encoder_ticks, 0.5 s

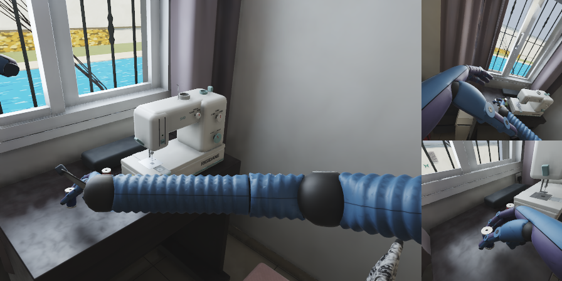R joints 63 13 -69 55 3 -56 138, 1069 -50 82, 67 39 -63, 50 -86 0, 26, tips 15 24 145, 23 64 142, 6 65 142, -9 36 58. L joints 51 31 -12 123 52 -83 82, 692 161 566, 27 -84 -47, -96 -27 -7, 116, tips 15 27 139, 23 -111 142, 6 -111 142, -11 -111 137. Torso joints 411. Camera 351 210 623, 57 -69 -45, -74 -66 7
2762,2192,1258,2679,2085,1413,3620,26,15,24,145,23,64,142,6,65,142,-9,36,58,2624,2400,1912,3445,2643,1101,2980,116,15,27,139,23,-111,142,6,-111,142,-11,-111,137,411

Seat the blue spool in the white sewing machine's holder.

2790,2269,1277,2779,2133,1382,3565,11,15,30,145,23,59,140,6,60,140,-9,36,58,2624,2400,1913,3446,2643,1102,2980,116,15,27,139,23,-111,142,6,-111,142,-11,-111,137,411
